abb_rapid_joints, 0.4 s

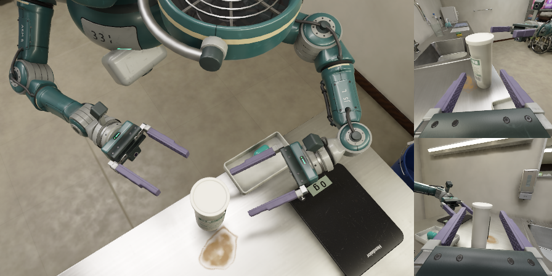R joints 49 8 -66 90 -139 4 7, 392 197 179, 37 92 15, 93 -38 0, 80. L joints 70 84 -82 66 -14 72 -97, 382 348 122, 52 -79 -34, -84 -55 1, 80. Torso joints 548. Camera 576 310 736, -43 -9 -90, -21 98 0
T_ROB_R: MoveAbsJ [49.4,7.9,-66.1,90.3,-138.9,4.5,7.4], vmax, fine, tool0;
T_ROB_R: g_MoveTo 80.0;
T_ROB_L: MoveAbsJ [69.6,84.2,-82.3,66.2,-13.6,72.3,-96.7], vmax, fine, tool0;
T_ROB_L: g_MoveTo 80.0;
Set_torso [548.4];

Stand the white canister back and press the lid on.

Stop;
